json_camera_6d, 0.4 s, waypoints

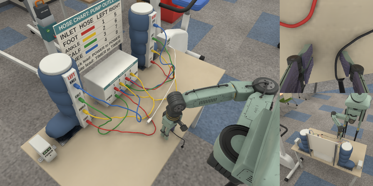R 148 200 1009, -1 66 75, 75 -49 44, 50. Base. Camera 913, 2 -65 -76
{"arm": {"position": [0.148, 0.200, 1.009], "rotation": [-0.663, -0.570, 0.485, 0.749, -0.493, 0.444], "gripper": 0.050}, "base": [0.000, 0.000, 0.000]}

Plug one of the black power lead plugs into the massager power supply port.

{"arm": {"position": [0.133, 0.171, 1.002], "rotation": [-0.662, -0.571, 0.485, 0.749, -0.492, 0.443], "gripper": 0.050}, "base": [0.000, 0.000, 0.000]}
